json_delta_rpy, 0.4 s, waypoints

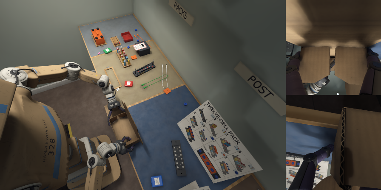R 428 -131 874, 65 0 -76, -8 99 -7, 30, tips 0 -5 148, 0 41 147. L 409 74 868, -2 -79 -61, 100 1 -5, 126, tips 0 77 144, 0 -77 145. Base. Camera 382 -320 1869, 24 44 -86, 90 -43 3

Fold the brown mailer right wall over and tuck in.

{"right": {"position": {"x": -0.7, "y": 2.0, "z": -1.7}, "rotation": {"roll": 0.1, "pitch": 0.2, "yaw": 0.2}, "grip": 0.00, "thumb": {"thumb_x": 0.0, "thumb_y": 39.2, "thumb_z": -31.1}, "index": {"index_x": 0.0, "index_y": -46.6, "index_z": -14.4}}, "left": {"position": {"x": 0.3, "y": -3.8, "z": -0.4}, "rotation": {"roll": 0.0, "pitch": -0.5, "yaw": 0.4}, "grip": 0.96, "thumb": {"thumb_x": 0.0, "thumb_y": -9.2, "thumb_z": 3.5}, "index": {"index_x": 0.0, "index_y": 18.8, "index_z": 6.2}}, "base": {"forward": 0.4, "left": -0.7, "turn_left": 0.0}}
